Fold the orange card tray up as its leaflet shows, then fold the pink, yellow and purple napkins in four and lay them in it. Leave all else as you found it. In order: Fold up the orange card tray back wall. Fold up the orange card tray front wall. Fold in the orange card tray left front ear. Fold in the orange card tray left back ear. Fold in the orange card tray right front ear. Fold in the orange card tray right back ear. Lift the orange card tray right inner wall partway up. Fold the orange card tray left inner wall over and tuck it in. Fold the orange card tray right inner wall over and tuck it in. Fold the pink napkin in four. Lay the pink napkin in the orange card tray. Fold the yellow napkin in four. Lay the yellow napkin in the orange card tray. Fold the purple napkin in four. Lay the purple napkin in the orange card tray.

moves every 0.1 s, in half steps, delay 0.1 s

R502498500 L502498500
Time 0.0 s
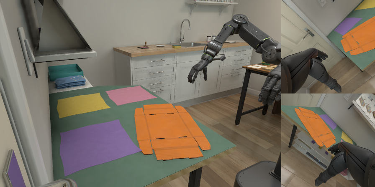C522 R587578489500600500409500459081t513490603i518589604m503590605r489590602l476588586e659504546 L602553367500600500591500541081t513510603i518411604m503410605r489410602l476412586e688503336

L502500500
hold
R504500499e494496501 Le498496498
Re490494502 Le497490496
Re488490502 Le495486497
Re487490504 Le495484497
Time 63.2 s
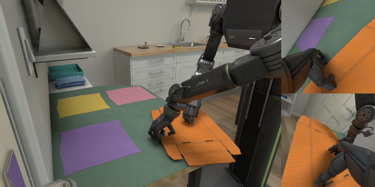C522 R565606427494599490449488415081t513489603i518589604m503590606r490590602l476588586e607565522 L525609396522598501598478504028t513488590i513433591m505463562r492467556l482467550e588520356

hold
hold
R502500502500500500500
Rt499501500
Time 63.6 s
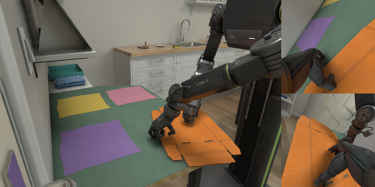C522 R565606428494599489449488415081t513489603i518589604m503590606r490590602l476588586e607565522 L525609396522598501598478504028t513488590i513433591m505463562r492467556l482467550e588520356

hold
hold
hold
L500498502499500496500
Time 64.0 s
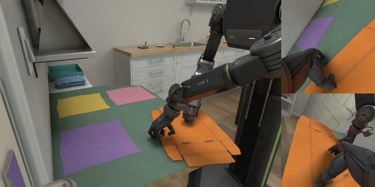C522 R565606428494599490449488415081t513489603i518589604m503590606r490590602l476588586e607565522 L525609396522598501598478504028t513488590i513433591m505463562r492467556l482467550e588520356

R500502502t500501500 L500496500500500490500
L500496500500500488500
R500504502t500502500 L500496500500500486500
L500496502500500486500
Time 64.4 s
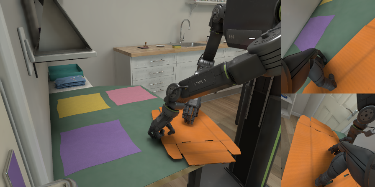C522 R565606428494599490449488415081t513489603i518589604m503590606r490590602l476588586e607565522 L525608396527596501596473504028t513488590i513433591m505463562r492467556l482467550e587519357

Rt500503500 L498496502502500486500
R502502500t500504501 L498496502502500486500
Rt500504501 L498496500500500486500
R502504500 L500496500500500486500
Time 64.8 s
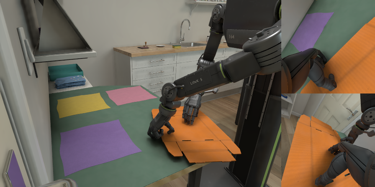C522 R565606428494599490449488415081t513490602i518589604m503590606r490590602l476588586e607565522 L525608396535594502594465504028t513488590i513433591m505463562r492467556l482467550e585518359

L500494500500500486500
hold
hold
hold
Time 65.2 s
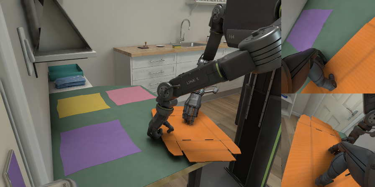C522 R565606428494599490449488415081t513490603i518589604m503590606r490590602l476588586e607565522 L525607396542591501591458504028t513488590i513433591m505463562r492467556l482467550e583518362

hold
hold
Rm500500499
hold
hold
hold
hold
Rm500500501
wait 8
Rm500499499
hold
hold
Rm500501500
Rt501503500
hold
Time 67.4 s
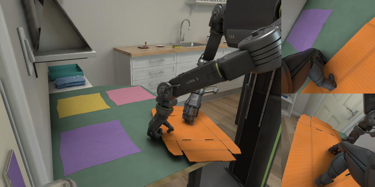C522 R565606428494599490449489415081t513490603i518589604m503590605r490590602l476588586e607565522 L525607396542591501591458504028t513488590i513433591m505463562r492467556l482467550e583518362

hold
Rt501503501
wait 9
L509500505500500502500
L517500507501500506500
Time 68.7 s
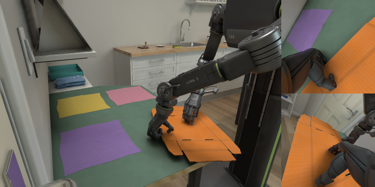C522 R565606428494599490449489415081t513490603i518589604m503590605r490590602l476588586e607565522 L525607396542591501591458504028t513488590i513433591m505463562r492467556l482467550e583518362

L523502506499500508500
L526502508500500510500e511494482
L526502508500500510500
R500504500 L524500508501500508500
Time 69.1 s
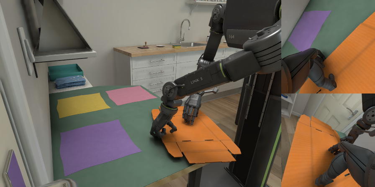C522 R565606428494599490449489415081t513490603i518589604m503590605r490590602l476588586e607565522 L529608397537593501593463504028t513488590i513433591m505463562r492467556l482467550e585518359

L517500505501500506500
Li500501500
hold
Rt501504501
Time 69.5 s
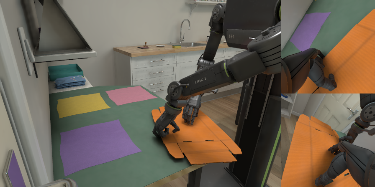C522 R565606428494599491449489415081t513490603i518589604m503590605r490590602l476588586e607565522 L531608397534594502594466504029t513488590i513431592m505463563r492467556l482467550e587517356

hold
Li501503499m500501499
hold
Li501504499
Li500504500
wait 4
R502504500500500500500
R500506498504500497500 Lm500499501
R500506498508500497500 Li501503499
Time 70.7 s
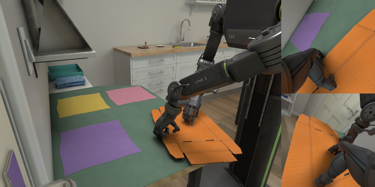C522 R565606428494599491449489415081t513490603i518589604m503590605r490590602l476588586e607565522 L531608397534594502594466504027t513488590i513433592m505464562r492467556l482467550e587517356

R500506498507500495500
R502506498507500495500
R502506498509500494500
R500506498509500494500m500499501 Li500504498
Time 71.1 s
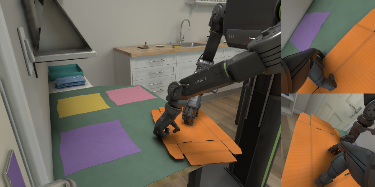C522 R565607428497600495449495414081t513491603i518589604m503590604r490590602l476588586e605565520 L531608398534594502594466504028t513488590i513433592m505464562r492467556l482467550e587517356

R500506500509500494500t500502500
Rt499500500
R502508502506500497500t499497500m500500502
Rt499496500
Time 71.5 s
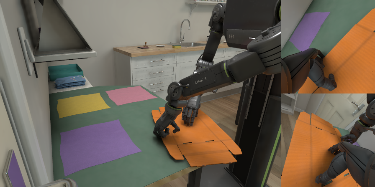C522 R565606427499600499449499414081t514493603i518589604m503589604r490590602l476588586e604565518 L531608398534594502594466504028t513488590i513433592m505464562r492467556l482467550e587517357

hold
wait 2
R502510502m500501501
Lm499499500
R502512502
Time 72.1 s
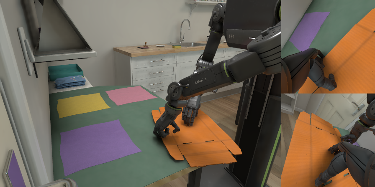C522 R565606427499600499449499414081t513489603i518589604m504589605r490590602l476588586e604565518 L531608398535594502594465504028t513488590i513433592m505463562r492467556l482467550e587518357

hold
hold
Li501505498m500500501
Rm499502501
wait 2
R502512502
R502514502 Lm501500500
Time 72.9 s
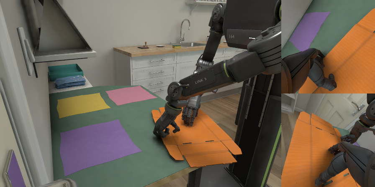C522 R565606427499600499449499414081t513489603i518589604m503589605r490590602l476588586e604565518 L531608398535594502594465504028t513488590i513433592m505463563r492467556l482467550e587518357

R502516502 Li501505497
Rm499503501
hold
hold
L499492496500500502500
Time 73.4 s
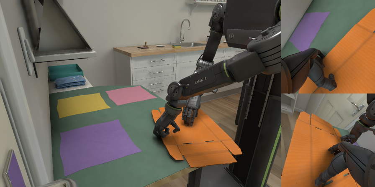C522 R565607427498600498449498414081t513489603i518589604m503589605r490590602l476588586e604565518 L531608398535594502594465504028t513488590i513433591m505463563r492467556l482467550e586518357

R502516502 L499486492499498506500i501506498
L501482492
Rm499503500 L503478495499498508500
R502516502507500495500 L506478499499500508500
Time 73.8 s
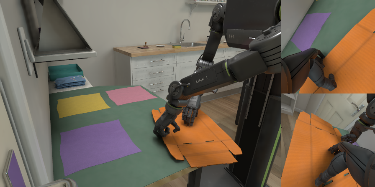C522 R565607427498600498449497414081t513489603i518589604m504590605r490590602l476588586e604565518 L531607397533594501594467505027t513488590i513434591m506463562r492467556l482467550e587517355

L508478501499500508500
L510478500499500508500
Rm499502502 L512480502499500508500i500504497
L514480502499500508500
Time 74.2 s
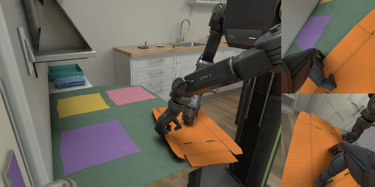C522 R565607427498600498449498414081t513489603i518589604m504591604r490590602l476588586e604565518 L532604397529596501596471505027t513488590i513434592m506463562r492467556l482467550e589516353

Rm499501502 L514482502m499500500
Rm499501502 L515482504501500506500
L517484503501500508500
L519486503499500508500
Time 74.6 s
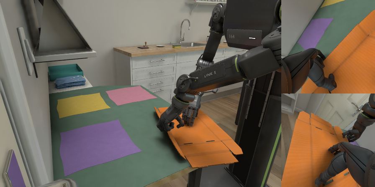C522 R565607427498600498449498414081t513489603i518589604m504591605r490590602l476588586e604565518 L534601397525597501597475505027t513488590i513433591m505463562r492467556l482467550e591515350

L521488503499500508500i501504498m501500500
L521490503499500506500e512492486
L521492503499500506500i500504499
Rm499500502 L521494505499500506500
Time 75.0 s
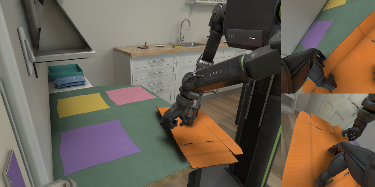C522 R565607427499600499449498414081t513489603i518589604m504591605r490590602l476588586e604565518 L537599397521598501598479505028t513488590i513433591m505463562r492467556l482467550e594514347

L521494503499500506500
Rm498500502 L516496501501500504500
hold
Li501506499
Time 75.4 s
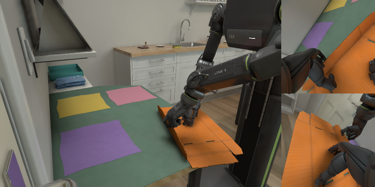C522 R565607427498600498449498414081t513489603i518589604m504590606r490590602l476588586e604565518 L540598398517598501598483505028t513488590i513432591m506463563r492467556l482467550e596514346

hold
hold
Rm498500501
Li500505499
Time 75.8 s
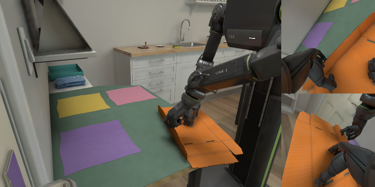C522 R565607427498600498449498414081t513489603i518589604m503590606r490590602l476588586e604565518 L540598398517598501598483505028t513488590i513433591m506463563r492467556l482467550e596514346

Rm498499501 L506500499
Rt501500500 L512502498500498500500
L516502497500496500500
L520502497
L520502497500496500500
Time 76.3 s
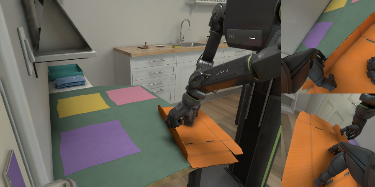C522 R565607427499600498449498414081t513489603i518589604m503590605r490590602l476588586e604565518 L542598398517599501598483506028t513488590i513433591m506463563r492467556l482467550e597514345

Rt500501500 L520504499
L520504501
L520504501
Rm498498501 L516504501
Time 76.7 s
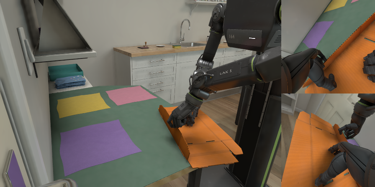C522 R565607427499600498449498414081t513490603i518589604m503591605r490590602l476588586e604565518 L544598398517599502598483507028t513488590i513433591m506463563r492467556l482467550e598515344

L512504500
hold
hold
Rt501502500m499497502
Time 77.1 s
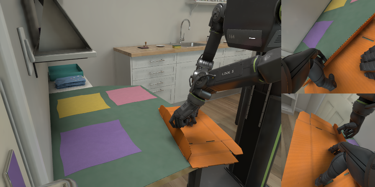C522 R565607427499600499449498414081t513489603i518589604m503590605r490590602l476588586e604565518 L546599398517599502598483508028t513488590i513433591m506463563r492467556l482467550e599515344

R500516502
Rt501502501
Rt500503501
Rt500504501m498497502
R503516504
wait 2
Rt500502500
Rm498496503 Li500505500
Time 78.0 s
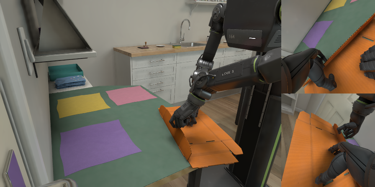C522 R565607427499600499449498414081t513492603i518589604m503591605r490590602l476588586e604565518 L546599398517599502598483508027t513488590i513433591m506463563r492467556l482467550e599515344

hold
hold
Rm498495502 Li500504499
hold
hold
Rm499495502
hold
Li500503499
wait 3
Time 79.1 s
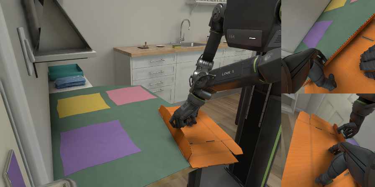C522 R565607427499600498449498414081t513492603i518589604m503590605r490590602l476588586e604565518 L546599398517599502598483508027t513488590i513434591m506463563r492467556l482467550e599515343

Rt499502501
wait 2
L496500499
Rt499501500m498495503 L487498496498500498500
L479498495i500503500
Rm499494503 L477500496
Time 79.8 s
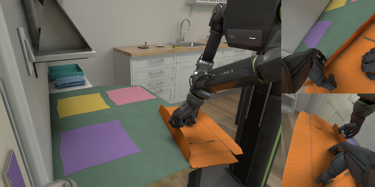C522 R565607427499600499449498414081t513493604i518589604m503590605r490590602l476588586e604565518 L545598398517599501598483508027t513488590i513434591m506463563r492467556l482467550e599515344

L477502496500500498500i500502500
Rm499494502 L477502496501500496500i500501500
Rt500501500 L477504494501500494500
L479506495501500494500
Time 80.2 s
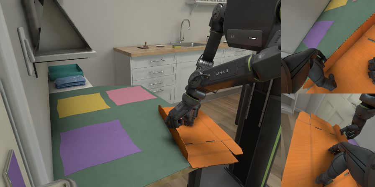C522 R565607427498600498449498414081t513493603i518589604m503590606r490590602l476588586e604565518 L541598397519598501598481508027t513488590i513435591m506463563r492467556l482467550e596515345

L485504496i499500500e485492509
L492502499500500498500i500499500
hold
Rm499494502
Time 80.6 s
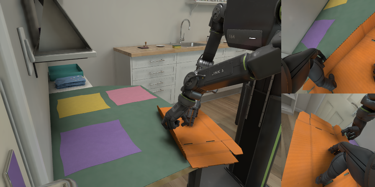C522 R565607427498600498449498414081t513493603i518589604m503590605r490590602l476588586e604565518 L538599397521598501597479507027t513488590i513434591m506463563r492467556l482467550e594514347

hold
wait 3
L500502500
Rm499494502 Li499500500
Rt501501500
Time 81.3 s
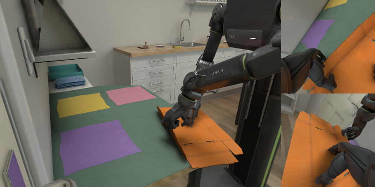C522 R565607427498600498449498414081t513492603i518589604m503590605r490590602l476588586e604565518 L538599397521598501597479508027t513488590i513433591m506463563r492467556l482467550e594514347

L500500500
hold
Rm499494502
hold
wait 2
